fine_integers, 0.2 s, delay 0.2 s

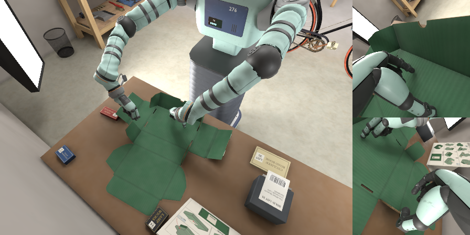R 610 -142 104, 18 0 -98, 8 100 2, 18, tips 14 18 91, 14 60 92, 5 37 62. L 476 1 26, -1 -1 -100, 20 98 -1, 50, tips 16 7 103, 17 -75 107, 5 -37 62. Base. Camera 850 299 761, -44 -35 -83, -57 82 -5
60987,-14243,10424,1161,29636,152,1809,1362,1785,9067,1378,6038,9164,546,3669,6205,47629,54,2599,-3206,-31201,111,4978,1597,659,10330,1734,-7470,10738,473,-3687,6200,0,0,0

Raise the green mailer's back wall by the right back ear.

60902,-14181,10380,1163,29634,147,1821,1353,1776,9053,1339,6040,9154,547,3671,6216,47533,135,2665,-3228,-31189,93,6098,1279,1061,10274,1249,-8923,10384,472,-3686,6191,60,-253,44
